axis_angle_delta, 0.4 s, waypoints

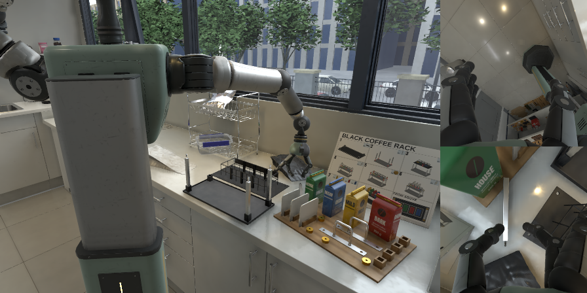R 344 -678 96, -30 10 -95, 19 98 5, 32, tips 0 -26 145, 23 103 129, 0 24 146, -23 98 133. L 307 467 551, 0 0 -100, 0 -100 0, 126, tips 0 76 145, 23 -74 147, 0 -74 147, -23 -74 147. Base. Camera -801 -259 661, 94 -5 -34, -6 -100 -2

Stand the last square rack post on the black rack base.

right position: -0.6 -1.4 -2.9; rotation: -0.40 0.36 -0.84 5.9; gripper: 3.2; thumb: 0.0 0.0 0.0; index: 0.0 0.0 0.0; middle: 0.0 0.0 0.0; ring: 0.0 0.5 -0.5
left position: 0.0 0.1 0.0
base: 0.0 0.0 0.1
